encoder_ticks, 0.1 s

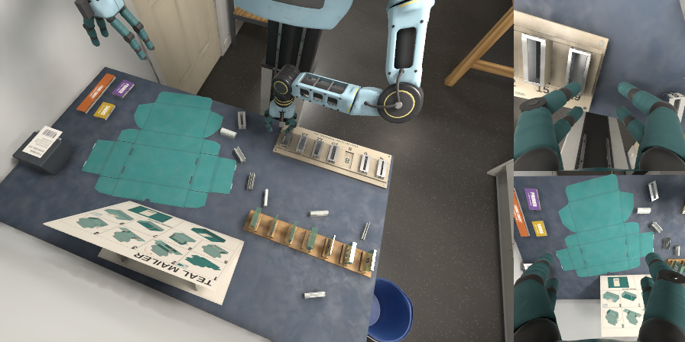R joints 92 93 -79 132 99 -100 -50, 333 -341 410, 0 0 -100, 0 100 0, 112, tips 19 -66 131, 19 66 131, -19 66 131, -19 -66 131. L joints 40 29 -107 117 -149 80 26, 183 52 72, 0 0 -100, 25 -97 0, 45, tips 19 31 131, 19 -30 131, -19 -30 131, -19 31 131. Torso joints 882. Base. Camera 736 154 830, -41 -14 -90, -35 94 2
3091,3103,1152,3552,3171,914,1481,112,19,-66,131,19,66,131,-19,66,131,-19,-66,131,2503,2375,826,3379,349,2956,2346,45,19,31,131,19,-30,131,-19,-30,131,-19,31,131,882,0,0,2048

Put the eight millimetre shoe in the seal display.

3091,3104,1152,3552,3171,915,1480,112,19,-66,131,19,66,131,-19,66,131,-19,-66,131,2463,2229,865,3278,360,3003,2412,45,19,31,131,19,-31,131,-19,-31,131,-19,31,131,882,0,0,2048
